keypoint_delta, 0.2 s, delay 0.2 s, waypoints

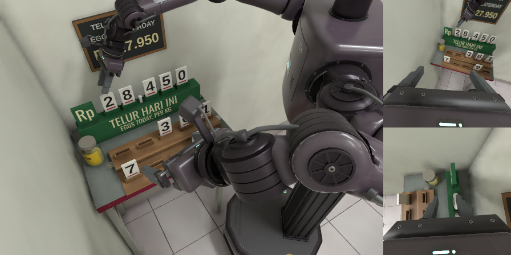R -332 558 707, -43 87 -24, -49 0 87, 41. L -49 388 284, -54 63 56, 74 4 67, 110. Base. Camera 809, -3 74 67, 100 4 0

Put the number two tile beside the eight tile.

R530492448534500440466500560 L500500500500500500500500500 B500500500
